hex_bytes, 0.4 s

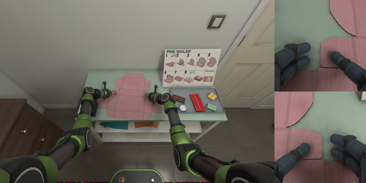R 119 867 582, 1 74 67, 100 3 -5, 30, tips 0 -24 146, 12 23 147, -12 23 147. L -215 867 612, 11 74 66, 99 -4 -12, 30, tips 0 24 146, 12 -23 147, -12 -23 147. Base. Head 0 54. Camera 891, 0 82 58, 100 0 0

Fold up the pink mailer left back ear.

7F07FD80C800800800C358008008008008008008008008007F07FB7FA800800800C398008008008008008008008008007F87FF800800800
